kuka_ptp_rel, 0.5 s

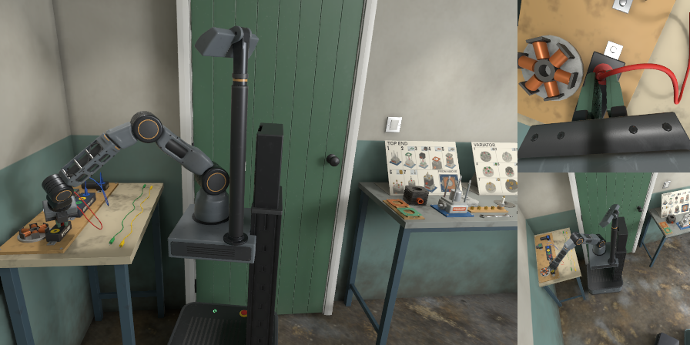R joints -30 41 88 -41 52 107, 568 181 63, 34 -41 -85, -77 -64 0, 11. Torso joints 483. Base. Camera -180 1186 631, 4 -95 -32, -100 -6 5

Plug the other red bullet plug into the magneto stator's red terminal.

PTP_REL {A1 -0.23, A2 -1.09, A3 0.41, A4 0.32, A5 0.60, A6 -0.32}
GRIP(0.4)
